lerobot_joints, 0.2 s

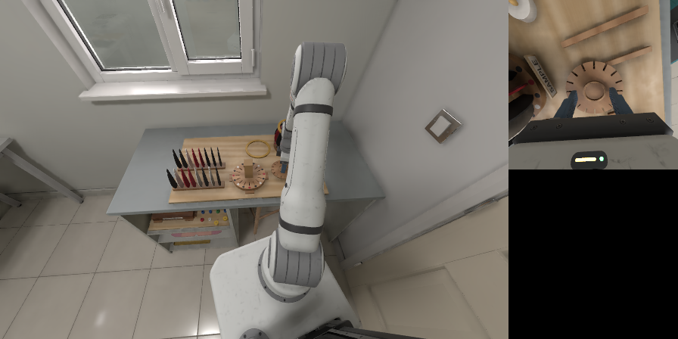R joints 27 39 115 0 26 -86, 488 -217 57, 1 0 -100, -85 52 0, 60. Torso joints 516. Base. Head -20 52. Camera -5 124 760, 58 -22 -78, -35 -94 0
{"j1.pos": 27.0, "j2.pos": 38.6, "j3.pos": 114.8, "j4.pos": 0.5, "j5.pos": 26.3, "j6.pos": -86.1, "grip.pos": 55, "t1.pos": 515.7, "forward.pos": 0.0, "left.pos": 0.0, "turn_left.pos": 0.0, "pan.pos": -20.3, "tilt.pos": 51.7}

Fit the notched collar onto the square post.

{"j1.pos": 27.1, "j2.pos": 38.9, "j3.pos": 114.8, "j4.pos": 0.4, "j5.pos": 25.8, "j6.pos": -85.9, "grip.pos": 55, "t1.pos": 515.7, "forward.pos": 0.0, "left.pos": 0.0, "turn_left.pos": 0.0, "pan.pos": -20.3, "tilt.pos": 51.7}
